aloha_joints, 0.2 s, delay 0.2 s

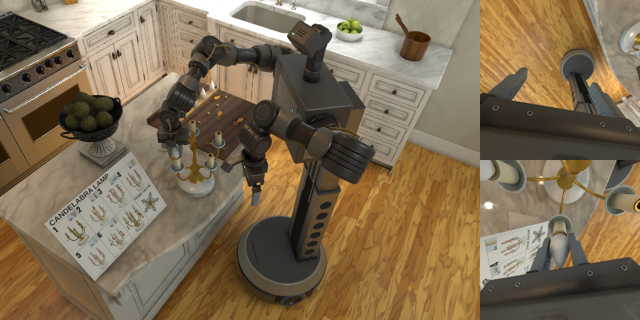R joints 113 -12 -117 63 -71 35 93, 574 32 302, 0 0 -100, -96 30 0, 30. L joints 159 50 -131 131 -78 41 159, 360 361 441, 0 0 -100, 0 -100 0, 110. Torso joints 918. Base. Camera 582 1066 1341, -17 -67 -73, -98 21 4
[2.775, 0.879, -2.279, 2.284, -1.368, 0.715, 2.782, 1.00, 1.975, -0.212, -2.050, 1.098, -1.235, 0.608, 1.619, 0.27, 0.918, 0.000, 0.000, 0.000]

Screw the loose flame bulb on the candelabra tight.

[2.775, 0.878, -2.278, 2.284, -1.367, 0.715, 2.783, 1.00, 1.955, -0.205, -2.004, 1.082, -1.285, 0.570, 2.441, 0.22, 0.918, 0.000, 0.000, 0.000]
